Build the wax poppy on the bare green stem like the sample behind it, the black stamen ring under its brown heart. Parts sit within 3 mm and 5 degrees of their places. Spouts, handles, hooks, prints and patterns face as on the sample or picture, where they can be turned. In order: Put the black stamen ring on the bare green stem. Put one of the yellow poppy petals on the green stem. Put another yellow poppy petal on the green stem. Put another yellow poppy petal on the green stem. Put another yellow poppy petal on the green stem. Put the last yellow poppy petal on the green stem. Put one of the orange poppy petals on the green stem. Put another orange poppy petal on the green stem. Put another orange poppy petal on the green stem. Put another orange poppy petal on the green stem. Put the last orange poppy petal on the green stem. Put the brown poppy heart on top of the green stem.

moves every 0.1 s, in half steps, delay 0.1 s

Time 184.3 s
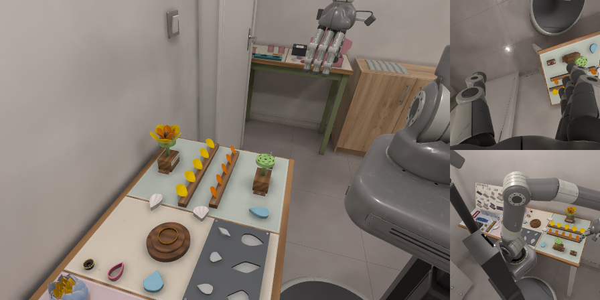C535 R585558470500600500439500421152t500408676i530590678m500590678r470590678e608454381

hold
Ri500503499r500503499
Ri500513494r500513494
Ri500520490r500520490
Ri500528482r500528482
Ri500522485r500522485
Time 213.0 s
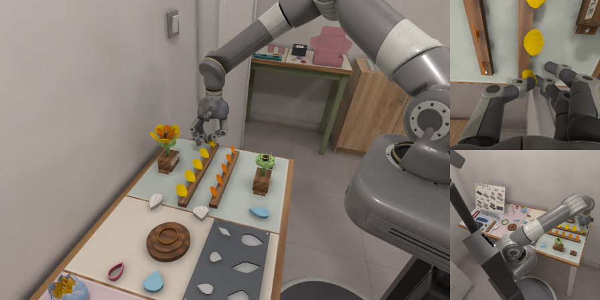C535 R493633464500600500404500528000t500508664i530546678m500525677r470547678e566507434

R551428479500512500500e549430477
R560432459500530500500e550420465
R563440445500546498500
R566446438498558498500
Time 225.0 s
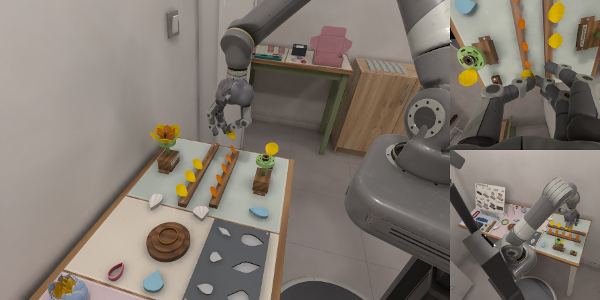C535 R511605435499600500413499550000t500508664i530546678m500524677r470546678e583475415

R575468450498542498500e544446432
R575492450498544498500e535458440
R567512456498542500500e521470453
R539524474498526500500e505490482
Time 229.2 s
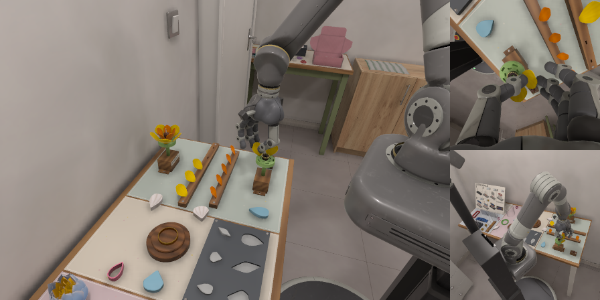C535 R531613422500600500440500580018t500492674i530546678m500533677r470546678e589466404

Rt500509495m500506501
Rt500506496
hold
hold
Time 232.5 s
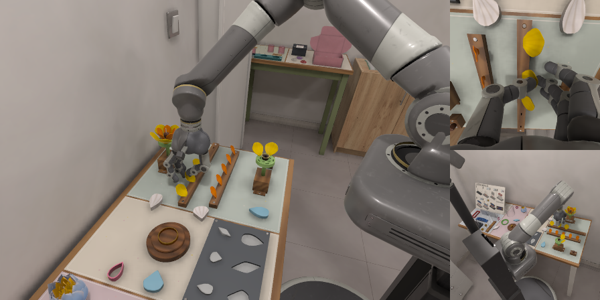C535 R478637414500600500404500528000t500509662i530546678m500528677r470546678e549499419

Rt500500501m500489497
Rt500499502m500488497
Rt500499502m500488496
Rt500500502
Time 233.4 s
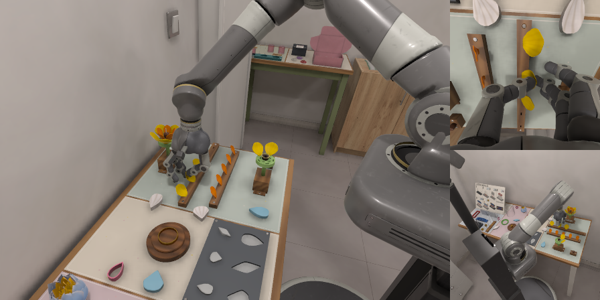C535 R478636414500600500404500528000t500508664i530546678m500524677r470546678e550498419

R522448493500498500500
R539434490
R553428491500494500500e563440491
R564428494498486500500
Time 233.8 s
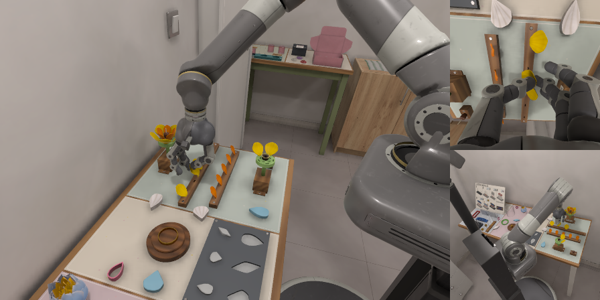C535 R482626413500600500404500527000t500508664i530546678m500524677r470546678e556490417

R572432498498478498500
R576434500500474498500
R576436502500472498500
R580440502498470498500
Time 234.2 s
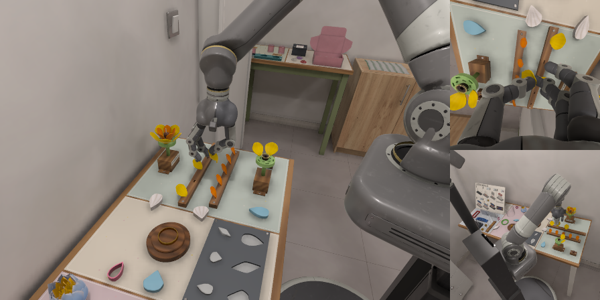C535 R498610412499600501401499512000t500508664i530546678m500524677r470546678e573476413

R586454505498464498500
R590470505498458498500e582468474
R590492503498456498500e573480484
R582512503498458498500e557490491
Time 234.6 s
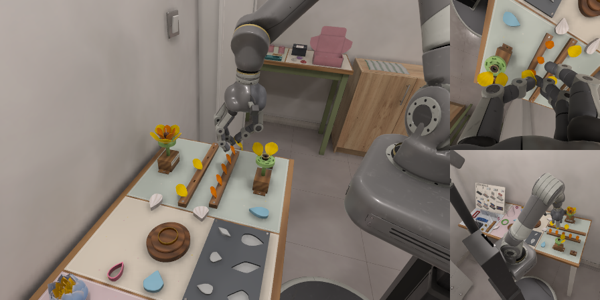C535 R517600413499600500401499485000t500508664i530546678m500524677r470546678e592466405

R548524503500474498500e526502505
R516528501500490498500e499510516
R502522500e489508513
R500510500
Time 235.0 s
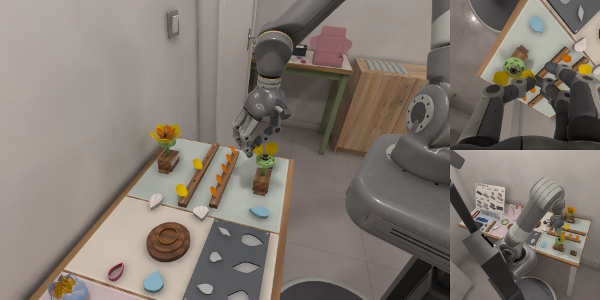C535 R528604413500600500407500464000t500508664i530546678m500524677r470546678e599466406

R500502500
hold
R500500500
hold
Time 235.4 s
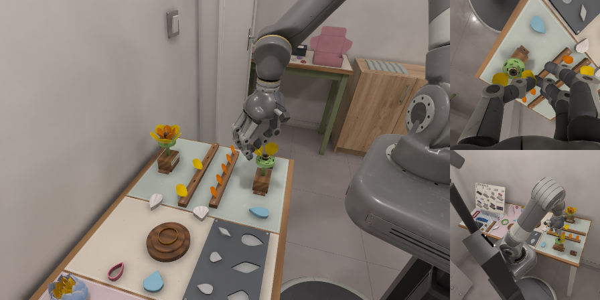C535 R528605413500600500407500464000t500508664i530546678m500524677r470546678e598466407

hold
hold
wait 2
R500508500
R498516500
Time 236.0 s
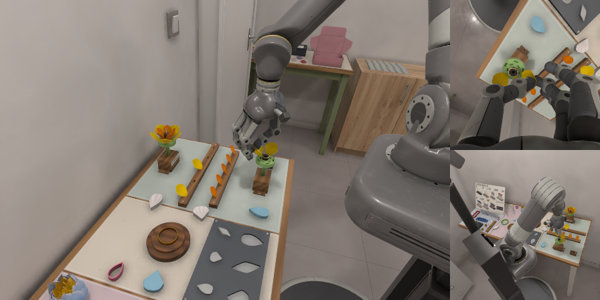C535 R528605413500600500407500464000t500508664i530546678m500524677r470546678e598466407

R498518502
R500514500
R500512500
R500510500
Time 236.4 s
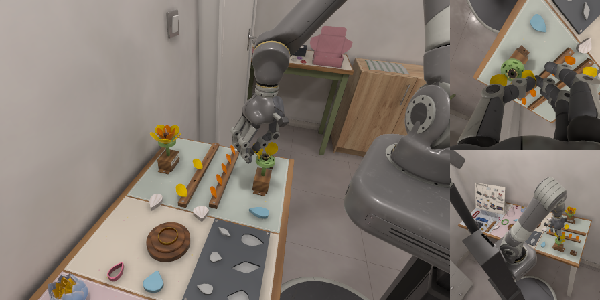C535 R528609413501600500407500464000t500508664i530546678m500524677r470546678e596468409

R500508500
R502506500
R502504500
R502502500
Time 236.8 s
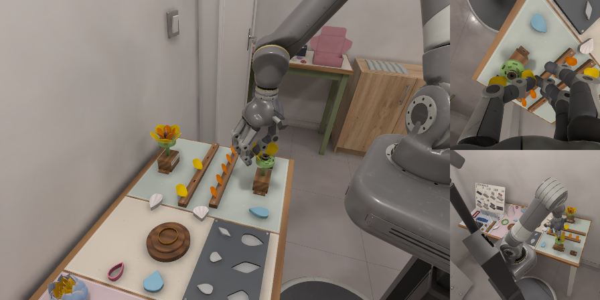C535 R528611413500600500407500464000t500508664i530546678m500524677r470546678e594469410

R504504502
R504506502
R502510500
R502512500
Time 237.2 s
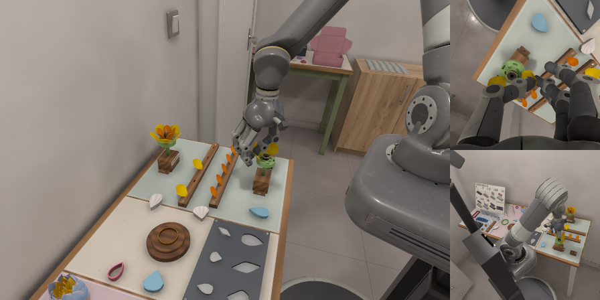C535 R529612414500600500407500464000t500508664i530546678m500524677r470546678e594469410

hold
R502506500
R500502500
R498498500
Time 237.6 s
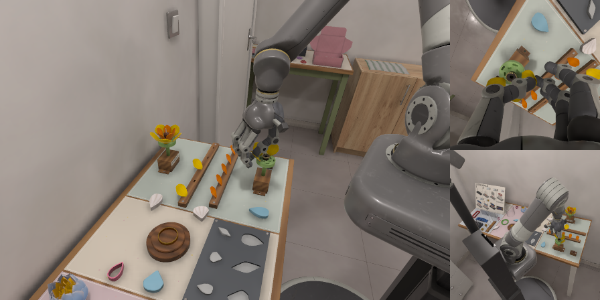C535 R529613414500600500407500464000t500508664i530546678m500525677r470546678e594470411

hold
hold
Rt500492506m500509500
Rt500486509m500508500
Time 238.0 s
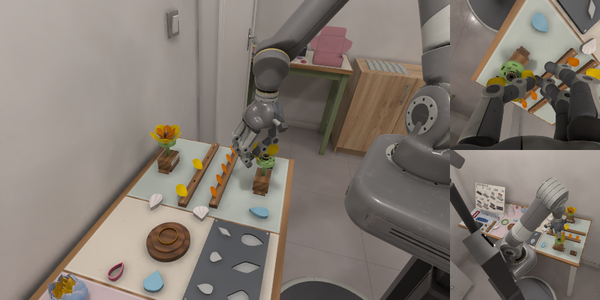C535 R529613414500600500407500464000t500508664i530546678m500524677r470546678e594469411

Rt500480511m500508499
Rt500488506m500509500
Rt500500499m500511501
Rt500508495m500510501
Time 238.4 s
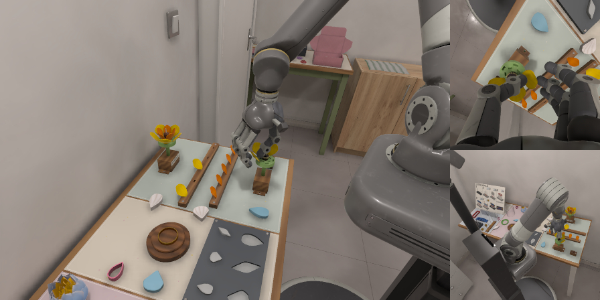C535 R528613414500600500407500464021t500492674i530546678m500537677r470546678e594469411

Rt500509495m500506501
hold
hold
R500478498
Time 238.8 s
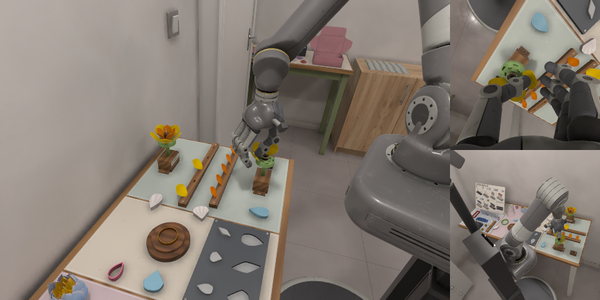C535 R528613414500600500407500464019t500500669i530546678m500542678r470546678e594469411

R496460498500504500500t500501499
R475458489500514500500
R445466479500526500500
R421486472500536500500e448508503
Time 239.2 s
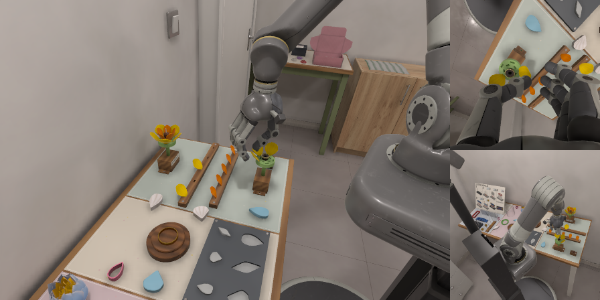C535 R525605412500600500404500472018t500501668i530546678m500542678r470546678e595466407

R410508463500540500500e427524516
R406522463500538500500
R406532463500536500500
R408538463500532502500
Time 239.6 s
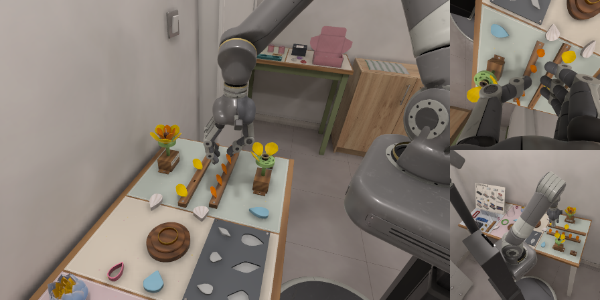C535 R504607404501600500400501501018t500501668i530546678m500542678r470546678e579471408

R412542465500528502500
R416546469500526502500
R419552476500522502500
R432560490502514502500e433558508
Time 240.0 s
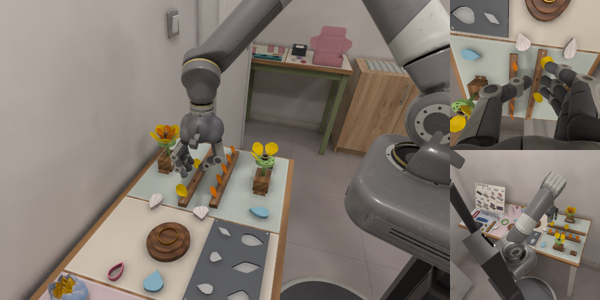C535 R485617396501600500403501523018t500501668i530546678m500542678r470546678e559481409

R448568505e445560515
R463564510500502504500
R475556509
R488538505
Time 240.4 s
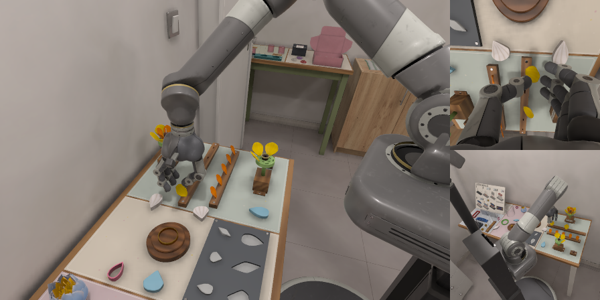C535 R473633397501600500404501528018t500501668i530546678m500542678r470546678e544496412

R496522504
R500512502
R500508500
R500504500
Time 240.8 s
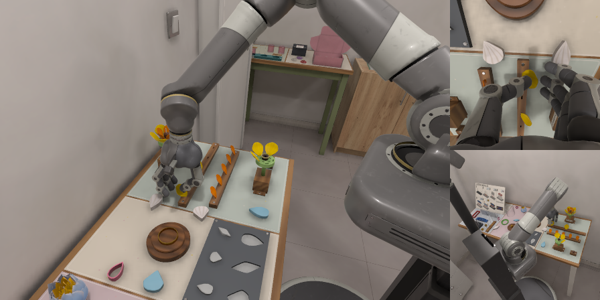C535 R473636397500600500404500528018t500501668i530546678m500542678r470546678e542498412

hold
hold
Rt500509494m500490500
Rm500492502
Rm500488498
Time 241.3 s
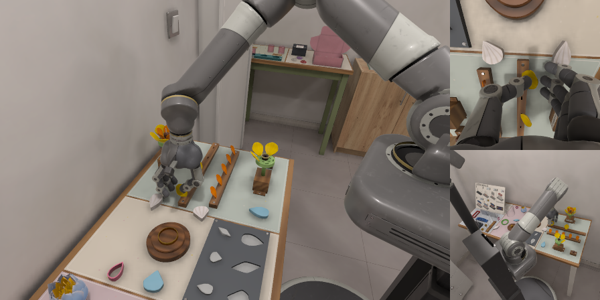C535 R473637397500600500404500528015t500502667i530546678m500541678r470546678e542499412

Rt500504497m500487498
Rm500486497
Rm500489498
Rt500499500m500488497
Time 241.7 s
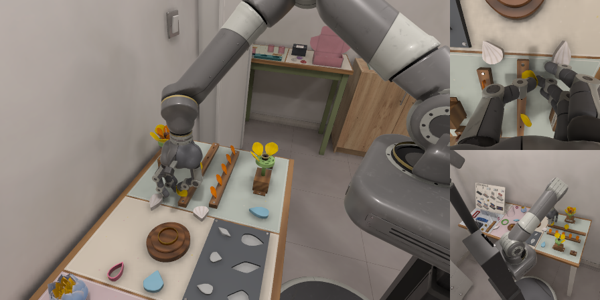C535 R473637397500600500404500528000t500510662i530546678m500527677r470546678e542498412

Rt500498501m500488496
Rt500499502
Rt500501500
Rt500504499
